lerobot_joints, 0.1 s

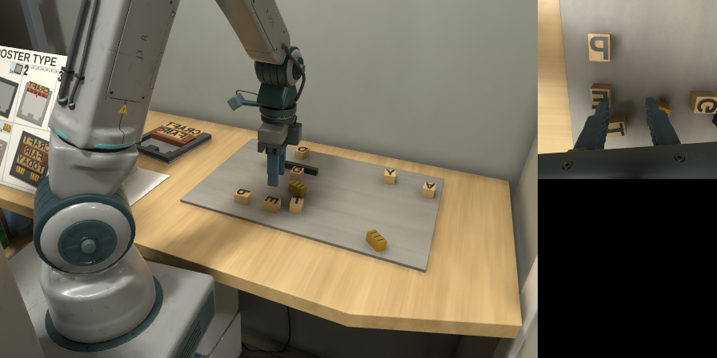R joints 49 17 29 123 -13 42 -102, 421 -161 70, 0 -1 -100, 100 0 0, 39. Torso joints 485. Base. Camera -306 -354 503, 83 24 -51, 28 -96 2
{"j1.pos": 48.8, "j2.pos": 17.1, "j3.pos": 28.5, "j4.pos": 123.5, "j5.pos": -12.6, "j6.pos": 42.2, "j7.pos": -102.1, "grip.pos": 35, "t1.pos": 485.2, "forward.pos": 0.0, "left.pos": 0.0, "turn_left.pos": 0.0}

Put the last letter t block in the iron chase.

{"j1.pos": 53.7, "j2.pos": 17.9, "j3.pos": 27.4, "j4.pos": 123.5, "j5.pos": -12.8, "j6.pos": 41.2, "j7.pos": -109.7, "grip.pos": 35, "t1.pos": 485.2, "forward.pos": 0.0, "left.pos": -0.1, "turn_left.pos": 0.0}
